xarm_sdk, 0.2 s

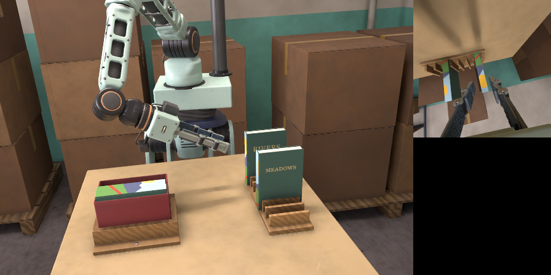R 485 100 144, -19 87 -46, -98 -22 0, 40. Base. Camera 1363 82 516, -93 -1 -38, 1 100 -6
arm.set_servo_cartesian([484.7, 99.6, 144.2, -179.4, 62.5, -77.0])
arm.set_gripper_position(244)
base.move(0.0, 0.0, 0.0)

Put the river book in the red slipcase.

arm.set_servo_cartesian([478.6, 115.4, 142.2, -179.6, 65.0, -82.1])
base.move(-0.1, 0.0, 0.0)
